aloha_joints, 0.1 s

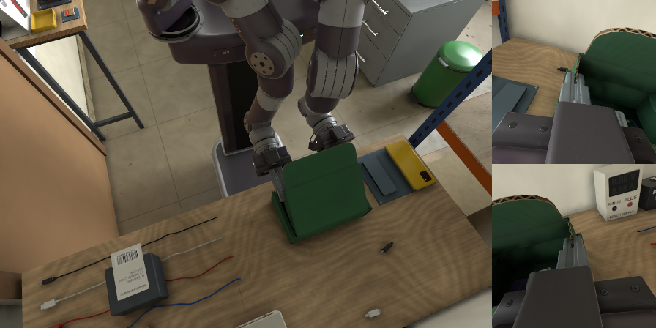R joints -43 71 58 66 41 -94 12, 441 -37 935, 99 2 -12, 2 -100 -5, 2. L joints -23 87 36 90 34 -113 22, 425 159 935, 99 14 -8, 15 -99 7, 2. Torso joints 884. Base. Camera 663 -179 1629, -44 9 -90, 27 96 -3
[-0.403, 1.513, 0.627, 1.573, 0.597, -1.973, 0.379, 0.02, -0.748, 1.234, 1.015, 1.150, 0.723, -1.645, 0.218, 0.02, 0.884, 0.000, 0.000, 0.000]

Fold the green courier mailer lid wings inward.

[-0.410, 1.499, 0.626, 1.592, 0.576, -1.969, 0.346, 0.32, -0.755, 1.244, 1.010, 1.141, 0.709, -1.655, 0.196, 0.00, 0.883, 0.000, 0.000, 0.000]
